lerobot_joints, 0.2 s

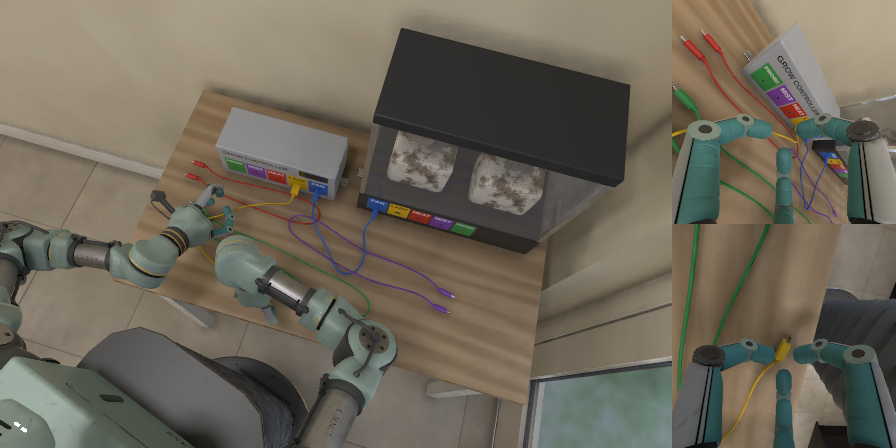R joints 60 3 -89 97 107 -129 -37, 373 36 43, -1 -17 -98, -100 6 0, 24, tips 0 -20 133, 17 10 133, -17 10 133. L joints 22 48 -57 133 13 -94 -77, 491 243 130, 88 8 -47, 46 4 88, 30, tips 0 23 132, 20 -12 133, -20 -12 133. Torso joints 434. Base. Camera 245 -186 1101, 33 17 -93, 54 -84 4
{"right_j1.pos": 60.5, "right_j2.pos": 2.7, "right_j3.pos": -89.1, "right_j4.pos": 96.7, "right_j5.pos": 107.5, "right_j6.pos": -128.7, "right_j7.pos": -37.2, "right_grip.pos": 17, "right_thumb_x.pos": 0.0, "right_thumb_y.pos": -19.9, "right_thumb_z.pos": 133.0, "right_index_x.pos": 17.4, "right_index_y.pos": 9.8, "right_index_z.pos": 132.6, "right_middle_x.pos": -17.2, "right_middle_y.pos": 9.6, "right_middle_z.pos": 132.6, "left_j1.pos": 22.4, "left_j2.pos": 48.3, "left_j3.pos": -57.0, "left_j4.pos": 132.6, "left_j5.pos": 13.3, "left_j6.pos": -94.4, "left_j7.pos": -77.0, "left_grip.pos": 21, "left_thumb_x.pos": 0.0, "left_thumb_y.pos": 23.2, "left_thumb_z.pos": 132.5, "left_index_x.pos": 20.1, "left_index_y.pos": -11.6, "left_index_z.pos": 132.7, "left_middle_x.pos": -20.1, "left_middle_y.pos": -11.6, "left_middle_z.pos": 132.6, "t1.pos": 434.2, "forward.pos": 0.0, "left.pos": 0.0, "turn_left.pos": 0.0}

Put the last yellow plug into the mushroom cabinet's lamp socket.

{"right_j1.pos": 55.7, "right_j2.pos": 3.2, "right_j3.pos": -89.2, "right_j4.pos": 95.6, "right_j5.pos": 101.1, "right_j6.pos": -127.6, "right_j7.pos": -43.0, "right_grip.pos": 17, "right_thumb_x.pos": 0.0, "right_thumb_y.pos": -19.8, "right_thumb_z.pos": 133.0, "right_index_x.pos": 18.0, "right_index_y.pos": 10.0, "right_index_z.pos": 132.7, "right_middle_x.pos": -18.0, "right_middle_y.pos": 9.9, "right_middle_z.pos": 132.7, "left_j1.pos": 22.4, "left_j2.pos": 48.3, "left_j3.pos": -57.0, "left_j4.pos": 132.6, "left_j5.pos": 13.3, "left_j6.pos": -94.4, "left_j7.pos": -77.0, "left_grip.pos": 22, "left_thumb_x.pos": 0.0, "left_thumb_y.pos": 24.0, "left_thumb_z.pos": 132.8, "left_index_x.pos": 20.1, "left_index_y.pos": -11.6, "left_index_z.pos": 132.6, "left_middle_x.pos": -20.0, "left_middle_y.pos": -11.6, "left_middle_z.pos": 132.5, "t1.pos": 434.2, "forward.pos": 0.0, "left.pos": 0.0, "turn_left.pos": 0.0}
